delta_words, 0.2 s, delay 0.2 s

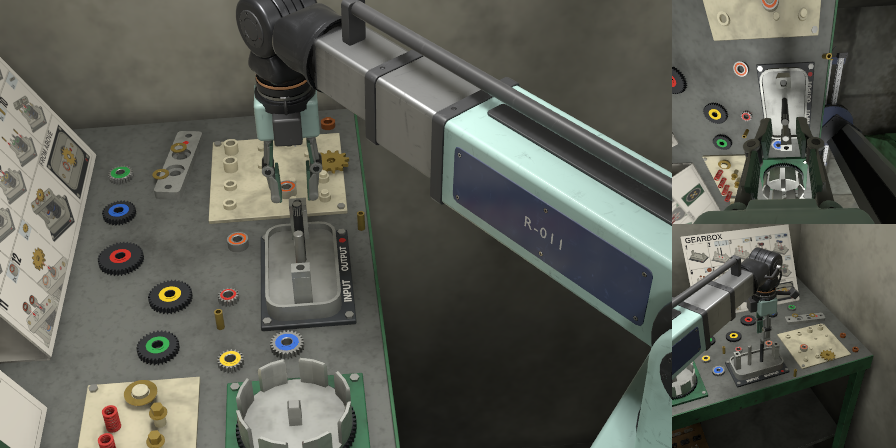R -94 797 1072, 0 100 0, 100 0 5, 31. Base. Camera 934, -3 62 78, 100 5 0

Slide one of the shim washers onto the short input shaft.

R left 56 up 9 away 58 tipaway 4 B500500500
